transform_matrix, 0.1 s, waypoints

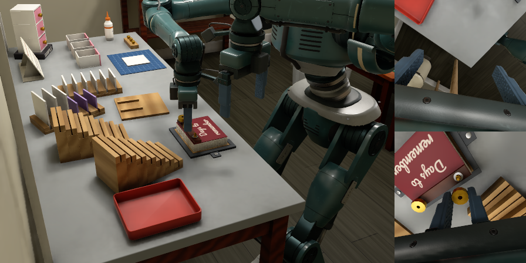R 424 -63 882, 0 -1 -100, 56 83 -1, 25. L 432 158 1040, 0 1 -100, -98 -22 0, 110. Base. Camera 1005 796 1464, -50 -70 -51, -82 58 0
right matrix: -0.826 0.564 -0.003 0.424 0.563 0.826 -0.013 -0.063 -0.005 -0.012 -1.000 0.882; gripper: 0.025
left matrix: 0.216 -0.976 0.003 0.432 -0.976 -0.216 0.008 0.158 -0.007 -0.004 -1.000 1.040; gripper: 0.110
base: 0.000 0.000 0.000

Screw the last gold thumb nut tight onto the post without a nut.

right matrix: -0.839 0.544 -0.001 0.424 0.544 0.839 -0.008 -0.063 -0.003 -0.007 -1.000 0.877; gripper: 0.014
left matrix: 0.216 -0.976 0.004 0.432 -0.976 -0.216 0.008 0.158 -0.007 -0.005 -1.000 1.041
